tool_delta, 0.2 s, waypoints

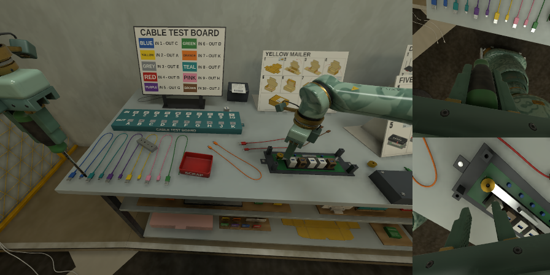R 282 390 354, 0 100 0, 66 0 75, 31. L -307 203 225, 0 100 0, 100 0 -7, 29. Base. Camera 474, 0 68 74, 100 0 0

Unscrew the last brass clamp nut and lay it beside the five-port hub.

R502503502500501553500 L500500500500500500490 B500500500
